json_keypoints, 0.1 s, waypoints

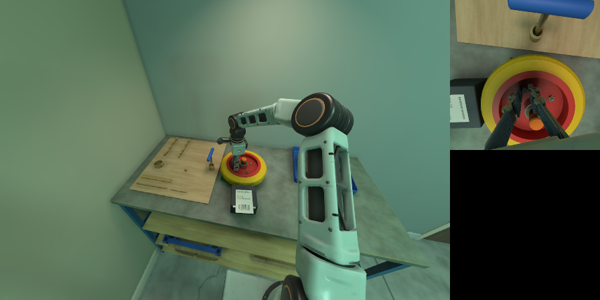R 570 203 988, 1 0 -100, 93 36 1, 18. Base. Camera 3 151 1594, 74 14 -65, 19 -98 0
{"arm": {"points": [569.1, 203.2, 1108.4, 552.7, 196.3, 988.2, 588.1, 210.1, 988.6]}, "base": [0.0, 0.0, 0.000]}

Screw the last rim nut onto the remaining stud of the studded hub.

{"arm": {"points": [569.4, 203.4, 1108.1, 558.3, 189.9, 987.9, 582.8, 218.1, 988.3]}, "base": [-0.6, 0.0, 0.001]}
